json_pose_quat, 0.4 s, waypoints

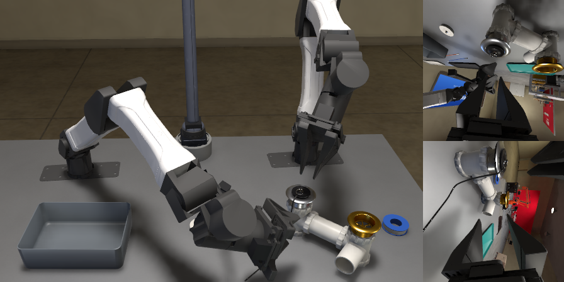R 433 150 104, -12 92 -37, -21 34 92, 53. L 334 212 161, 56 -45 -70, 57 82 -8, 24. Camera 1026 -55 677, -84 9 -53, 10 99 0
{"right": {"position": [0.433, 0.150, 0.104], "rotation": [0.010, -0.123, 0.819, 0.560], "gripper": 0.053}, "left": {"position": [0.334, 0.212, 0.161], "rotation": [0.360, 0.264, 0.882, -0.150], "gripper": 0.024}}

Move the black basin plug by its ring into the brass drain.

{"right": {"position": [0.422, 0.213, 0.084], "rotation": [0.065, -0.196, 0.802, 0.561]}, "left": {"position": [0.334, 0.200, 0.166], "rotation": [0.360, 0.338, 0.860, -0.128]}}
